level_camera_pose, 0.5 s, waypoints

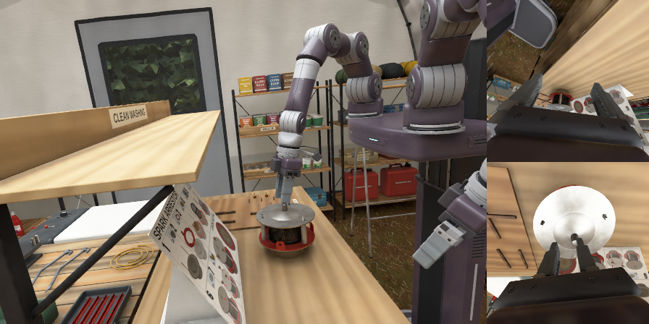R 87 318 824, -20 98 -4, 26 1 -97, 34. L 320 303 464, -26 87 42, -84 1 -54, 94. Base. Camera 1271, -2 23 97, 99 10 0
R522579456480598496526501403034 L580576366474587542416501446094 B500500500

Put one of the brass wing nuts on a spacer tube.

R519590501488599503562509422023
